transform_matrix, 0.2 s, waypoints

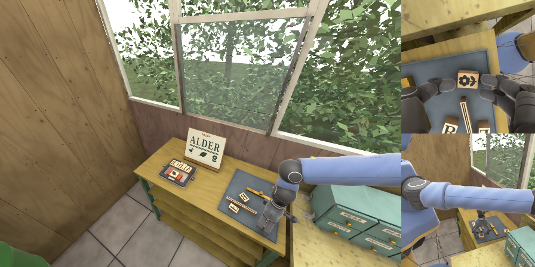R 471 -292 889, -1 -1 -100, -78 62 0, 46, tips 0 -35 159, 15 33 161, -15 33 160. Camera 143 2 1651, 81 10 -58, 12 -99 -1
matrix: -0.623 -0.782 -0.010 0.471 -0.782 0.623 -0.006 -0.292 0.011 0.004 -1.000 0.889; gripper: 0.046; thumb: 0.000 -0.035 0.159; index: 0.015 0.033 0.161; middle: -0.015 0.033 0.160

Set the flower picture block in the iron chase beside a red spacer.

matrix: -0.623 -0.782 -0.008 0.471 -0.782 0.623 -0.005 -0.292 0.009 0.003 -1.000 0.879; gripper: 0.047; thumb: 0.000 -0.036 0.159; index: 0.015 0.033 0.160
